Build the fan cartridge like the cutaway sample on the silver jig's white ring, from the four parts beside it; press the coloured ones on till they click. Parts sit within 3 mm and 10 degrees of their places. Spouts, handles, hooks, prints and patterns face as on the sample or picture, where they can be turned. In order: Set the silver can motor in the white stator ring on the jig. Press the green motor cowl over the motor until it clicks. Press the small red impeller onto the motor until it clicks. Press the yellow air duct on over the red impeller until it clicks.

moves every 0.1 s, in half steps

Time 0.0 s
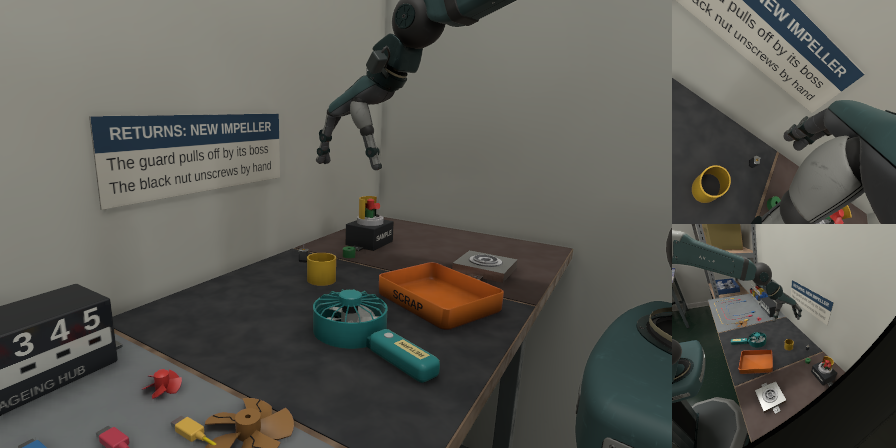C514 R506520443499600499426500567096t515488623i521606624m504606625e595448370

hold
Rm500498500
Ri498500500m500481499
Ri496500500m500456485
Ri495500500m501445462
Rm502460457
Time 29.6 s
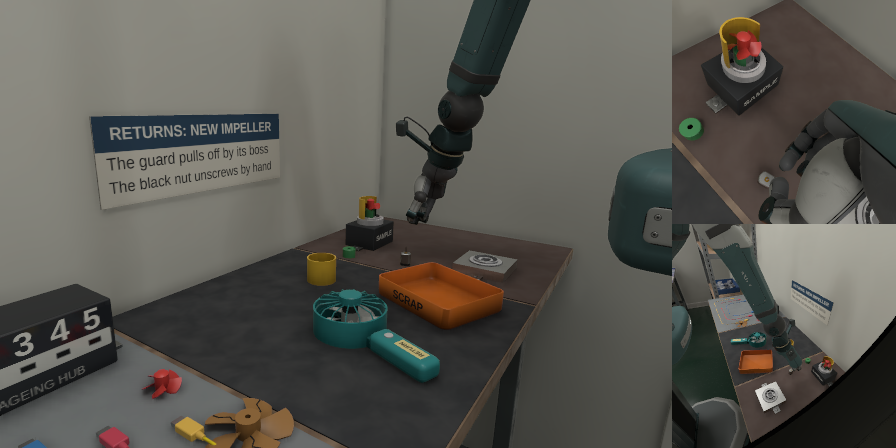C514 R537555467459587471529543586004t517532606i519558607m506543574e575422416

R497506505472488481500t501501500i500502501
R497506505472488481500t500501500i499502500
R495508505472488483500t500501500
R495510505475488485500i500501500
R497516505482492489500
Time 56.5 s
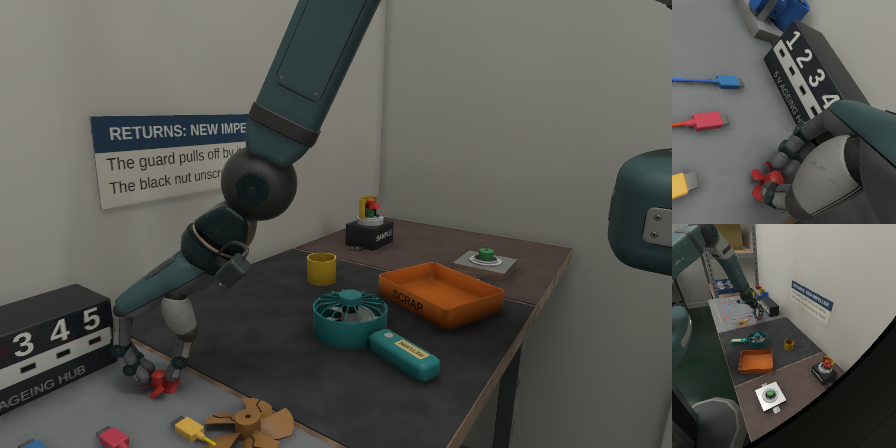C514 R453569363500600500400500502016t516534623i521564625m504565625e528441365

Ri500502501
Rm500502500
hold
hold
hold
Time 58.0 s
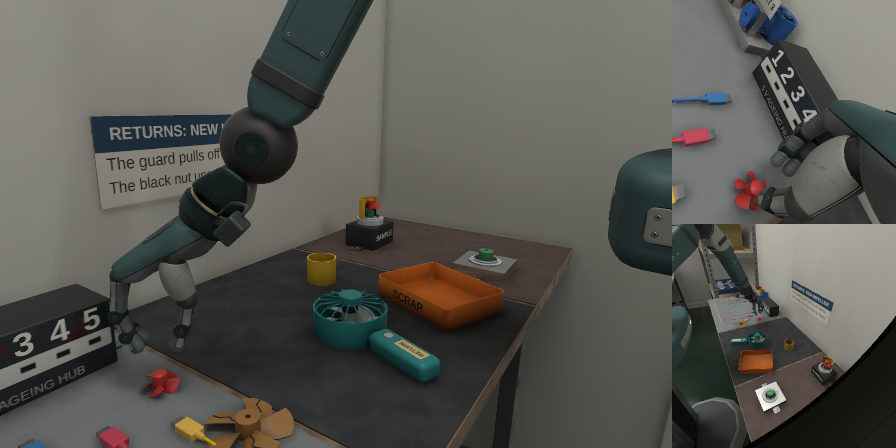C514 R453560363500600500400500503025t515527625i521567625m504567625e532434365

R500498500
hold
hold
R498512500
R496526501
R496536501
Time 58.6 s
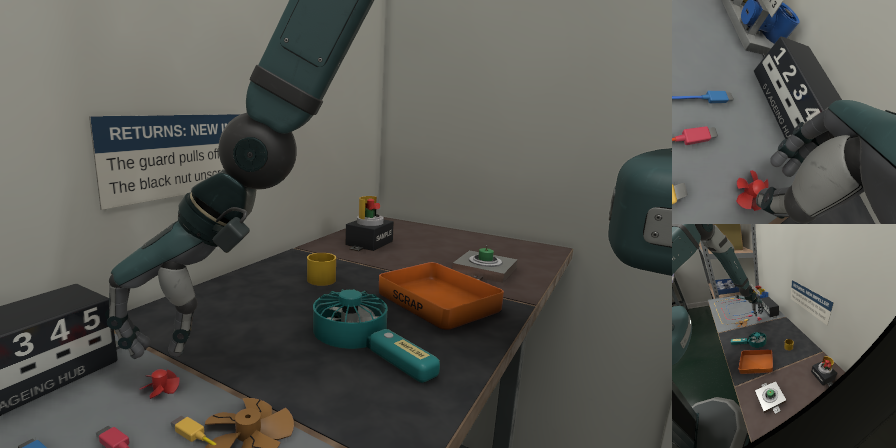C514 R453562363500600500400500502025t515527625i521567625m504567625e531436365

R498536500
R500528500
R500520500
R500514500
R500508500
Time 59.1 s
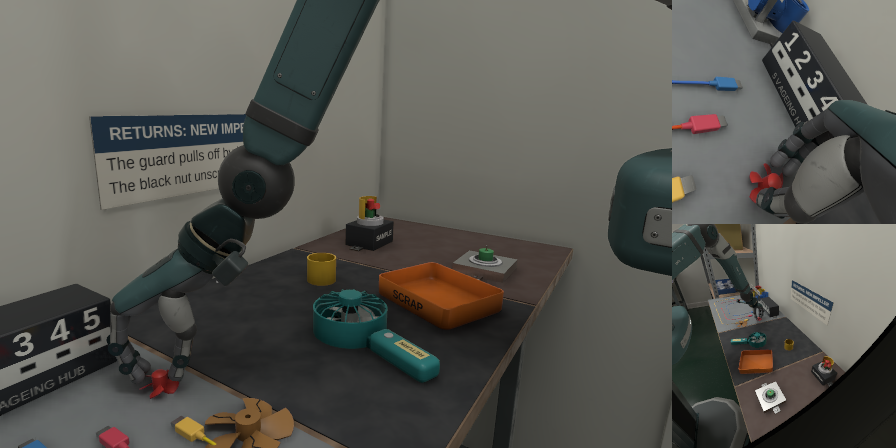C514 R452569363500600500400500502025t515527625i521567625m504567625e528441365

hold
hold
R502480500m500499500
R502460500
R500456500
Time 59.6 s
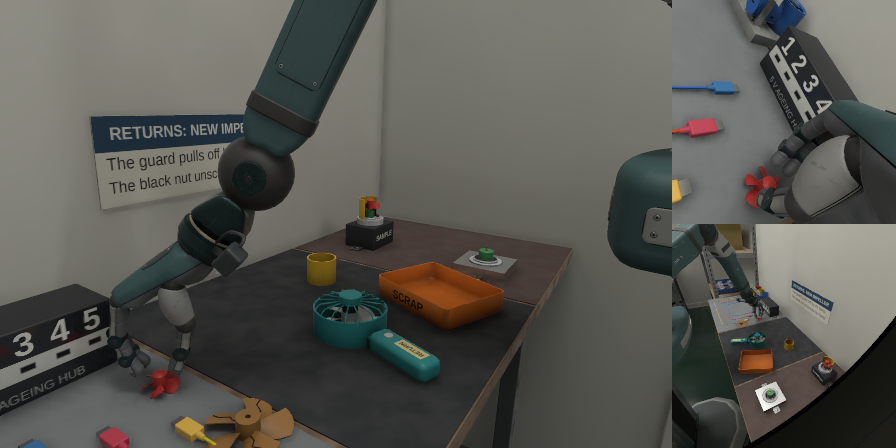C514 R453565363500600500400500502025t515527625i521567625m504567625e530439365

R500462500
R500476500
R500488500
hold
R500498500
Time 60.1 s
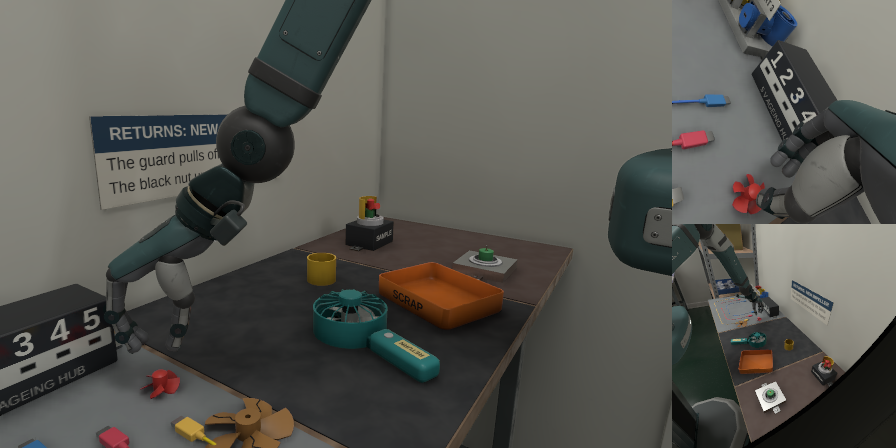C514 R452559363500600500400500502024t515527625i521567625m504566625e532435365

hold
hold
R500514502
R502528502
R502534500
R500534500
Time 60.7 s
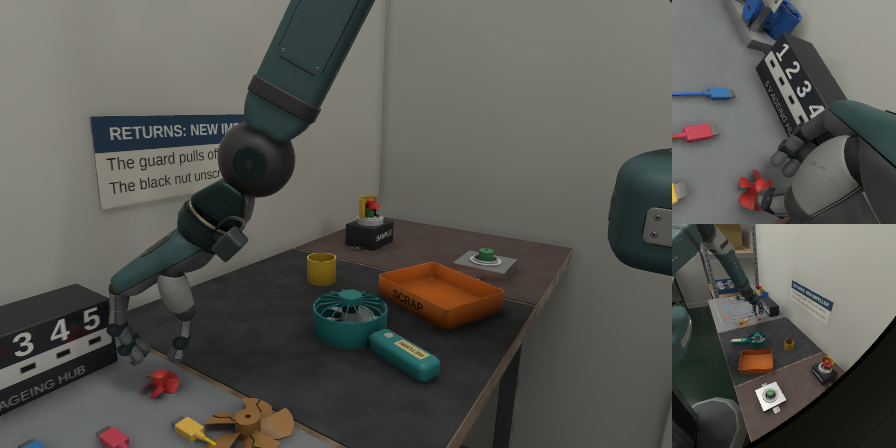C514 R453564363500600500400500502024t515527625i521567625m504566625e530438365

R500528500
R500522500
R500514500
hold
hold
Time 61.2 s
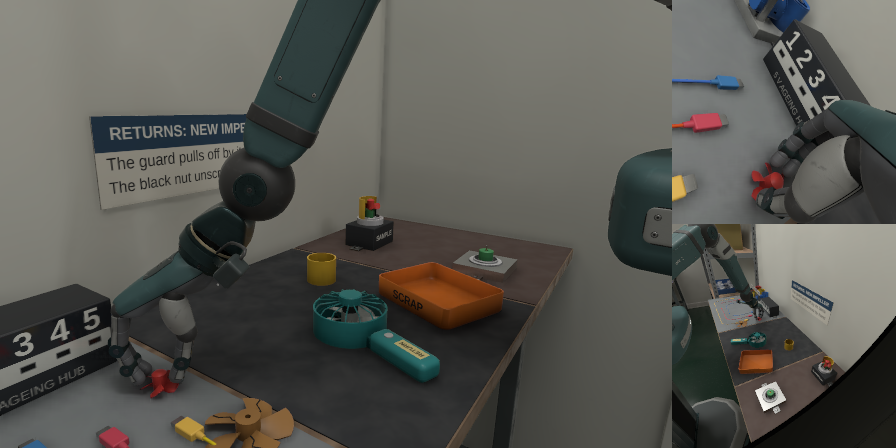C514 R453569363500600500400500502024t515527625i521567625m504566625e528442365

R502502502m500501500
hold
hold
R500500500t500506500i500495500m500496501
hold
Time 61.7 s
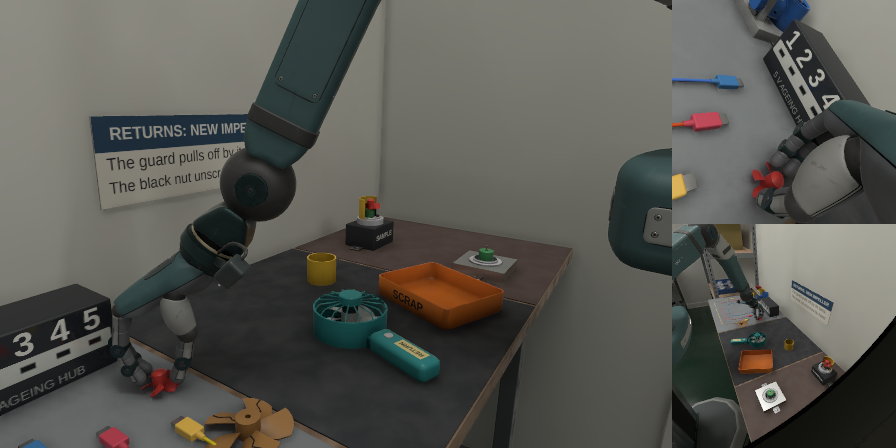C514 R453569363500600500400500502023t515528625i521565626m504566625e528442365

Rt500506500i500494500m500495500
Rt500501499i500494500m500494500
Ri500494500m500494500
Ri500499500m500495500
Rm500494500
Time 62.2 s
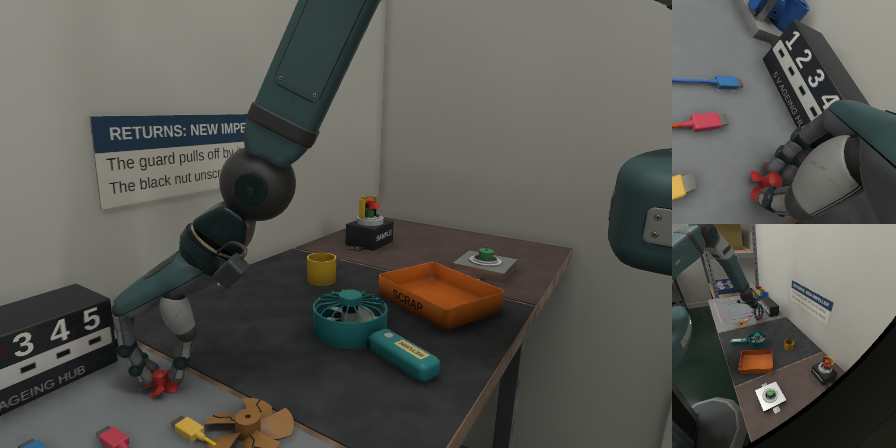C514 R453569363500600500400500502015t515528625i521558626m504558626e528441365

Rm500494500
Rt500504499i500496499m500500499
Rt500509498i499493498m500501499
R500496500t501511497i499492497m500499498
R498478500t501508498i499495498m500499499
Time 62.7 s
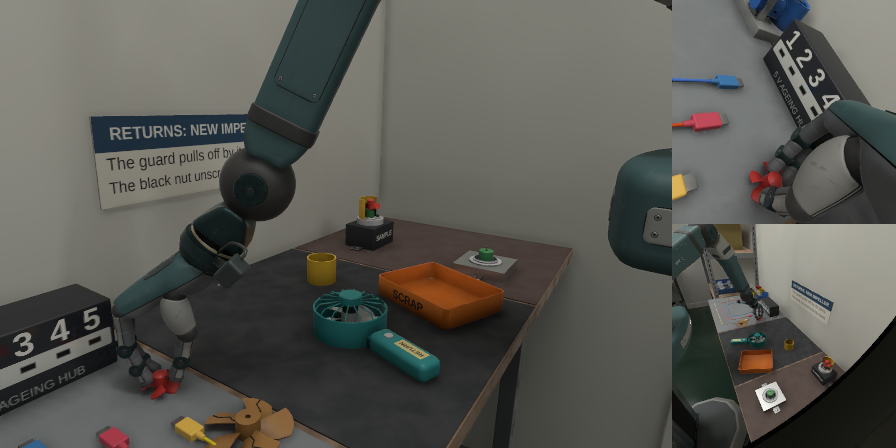C514 R453569363500600500400500503013t514529624i521558626m504556625e528441365

R498454502t502506499
R507430515500504500500t503507499
R520420531500506500500
R544436548500510500500i500495499
R561462563500514500500t502509498i500494499
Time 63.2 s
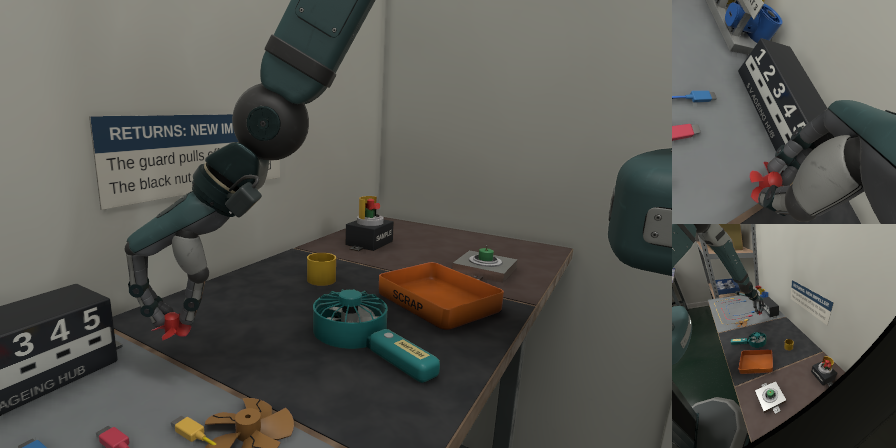C514 R457553369499600500400499507013t514529625i521558626m504556624e537428367

R571484572500516500500i500493498
R576496575500516498500t502510497
R578500576500518498500
R578500576500520500500
R578502576500520500500t501508498i499494498m500498499
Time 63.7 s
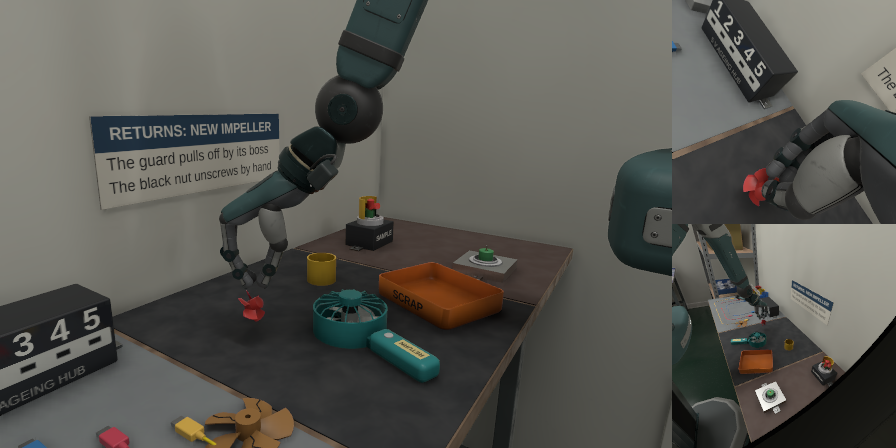C514 R478551388499600500403499523002t516537622i521552624m504556624e546420376

R578502576502520498500m500498500
R578500576502520498500t499498502i500500502m500497501
R580500574500522500500t500498502
R582500574500524500500t500500502i501499501m500497501
R582500575500524498500t500503501
